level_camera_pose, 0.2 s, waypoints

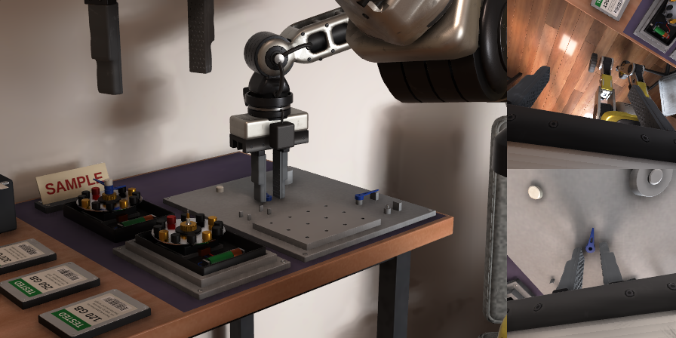R 22 393 1205, 0 100 0, 85 0 52, 23. L -85 124 733, 0 100 0, 57 0 82, 110. Base. Camera 1266, 0 28 96, 100 1 0
R505598551500600500585500552023 L479531433500600500557500582110 B500500500

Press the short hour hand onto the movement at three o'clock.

R505599551500600500585500552000
